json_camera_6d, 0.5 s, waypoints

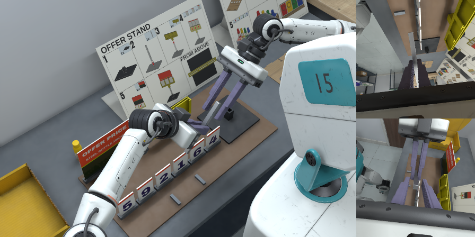R 95 -21 1161, -51 82 26, -67 -57 46, 36. L 64 26 1173, 53 6 85, -68 -57 46, 11. Base. Camera 1146, -1 -62 -78
{"right": {"position": [0.095, -0.021, 1.161], "rotation": [-0.530, -0.062, -0.846, -0.675, -0.573, 0.465], "gripper": 0.036}, "left": {"position": [0.064, 0.026, 1.173], "rotation": [-0.513, 0.818, 0.260, -0.678, -0.572, 0.461], "gripper": 0.011}, "base": [0.000, 0.000, 0.000]}

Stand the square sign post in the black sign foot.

{"right": {"position": [0.095, -0.022, 1.161], "rotation": [-0.528, -0.063, -0.847, -0.675, -0.574, 0.464], "gripper": 0.000}, "left": {"position": [0.064, 0.026, 1.173], "rotation": [-0.512, 0.818, 0.260, -0.678, -0.572, 0.462], "gripper": 0.000}, "base": [0.000, 0.000, 0.000]}
